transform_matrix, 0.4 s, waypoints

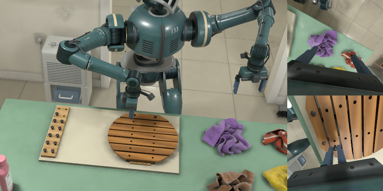R 380 -173 870, 0 0 -100, 97 -25 0, 14. L 438 339 1018, 0 0 -100, 0 100 0, 110. Base. Camera 1766 -457 2218, -73 18 -66, 18 98 6
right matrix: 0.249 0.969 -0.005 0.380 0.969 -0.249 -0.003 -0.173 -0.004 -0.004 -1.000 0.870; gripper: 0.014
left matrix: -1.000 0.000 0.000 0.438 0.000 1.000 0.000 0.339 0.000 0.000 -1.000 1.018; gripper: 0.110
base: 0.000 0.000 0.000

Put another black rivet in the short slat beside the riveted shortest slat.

right matrix: 0.249 0.969 -0.002 0.382 0.969 -0.249 0.001 -0.167 0.001 -0.002 -1.000 0.871; gripper: 0.007
left matrix: -1.000 0.000 0.000 0.437 0.000 1.000 0.000 0.338 0.000 0.000 -1.000 1.018
